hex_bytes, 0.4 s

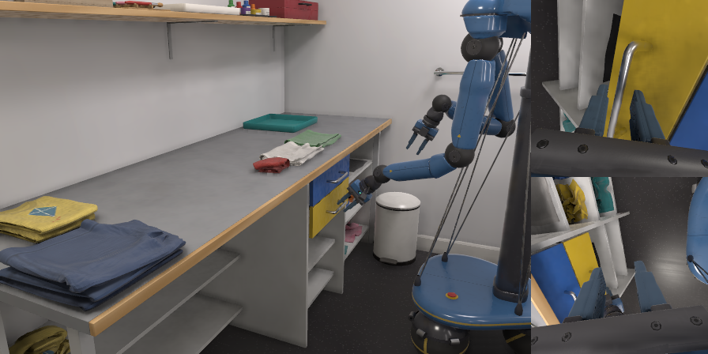R 636 476 1953, -39 90 20, 80 44 -41, 39. L 321 692 1847, -63 71 32, -63 -70 32, 30. Base. Camera 1273, -1 29 96, 100 2 0

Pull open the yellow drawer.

80080080080080080096A8037FC948800800800ADB800800800
